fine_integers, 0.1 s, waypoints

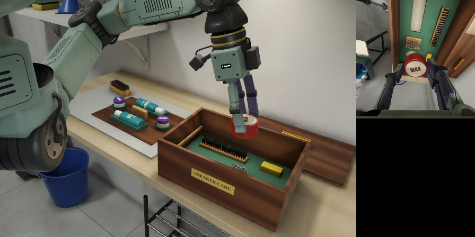R 552 -238 185, 7 -30 -95, 97 23 0, 54. Base. Camera 72 -437 462, 69 53 -49, 62 -79 3
55231,-23778,18462,17871,22589,-2778,5392,0,0,0

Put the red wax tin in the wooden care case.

54731,-27991,16462,18369,22161,-2959,4496,-11,25,9
